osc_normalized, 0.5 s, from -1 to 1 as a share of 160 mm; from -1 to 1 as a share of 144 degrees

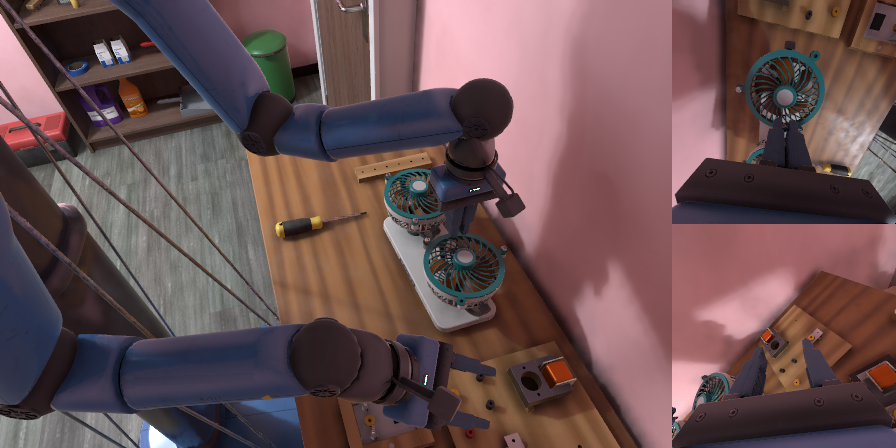R 469 -257 186, 79 -8 -60, -36 -86 -36, 51. L 517 8 192, -1 1 -100, -99 -15 1, 8. Base. Camera 319 -440 768, 1 64 -76, 99 -11 -8

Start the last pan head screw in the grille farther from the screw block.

[0.000, 0.000, 0.000, 0.000, 0.000, 0.000, -0.08, -0.059, -0.539, -0.094, -0.002, 0.000, 0.189, 1.00, 0.000, 0.000, 0.000]
